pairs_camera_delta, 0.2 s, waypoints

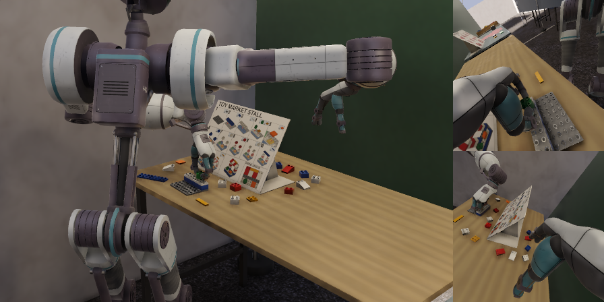R 366 -95 2018, -10 97 24, -50 -25 83, 119, tips 21 -14 152, 30 130 154, 6 130 155. L -98 96 2142, -11 96 27, -57 -29 77, 13, tips 25 -34 133, 26 -80 136, 9 -56 79. Base. Camera 826, 0 -95 -32

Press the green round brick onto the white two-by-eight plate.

R: position x=+0 y=+0 z=+0 rotation rx=+0.1 ry=+0.1 rz=+0.0 thumb thumb_x=+0 thumb_y=+0 thumb_z=+0 index index_x=+0 index_y=+0 index_z=+0 | L: position x=+0 y=+3 z=+4 rotation rx=-1.0 ry=-0.2 rz=-1.1 grip=-13 thumb thumb_x=+1 thumb_y=-11 thumb_z=-4 index index_x=+2 index_y=+13 index_z=-6 middle middle_x=+0 middle_y=+0 middle_z=+0 | base forward=+0 left=+0 turn_left=+0.0
